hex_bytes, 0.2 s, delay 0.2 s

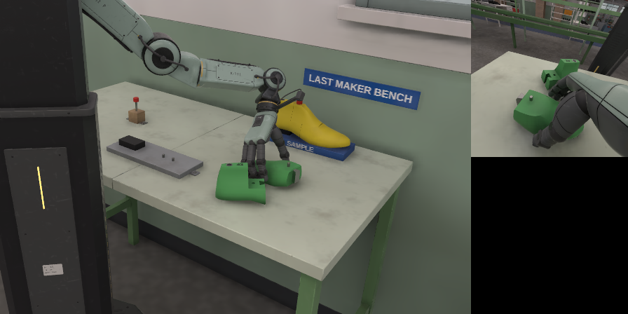R 139 616 1231, 35 91 -22, -64 6 -77, 96, tips 20 -2 149, 27 113 150, 5 114 150, -16 114 145. Base. Camera 650, 2 43 90, 100 -5 0

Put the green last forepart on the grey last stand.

80080080080080080047A80182D8018007E38008017D88008007D8800800800800
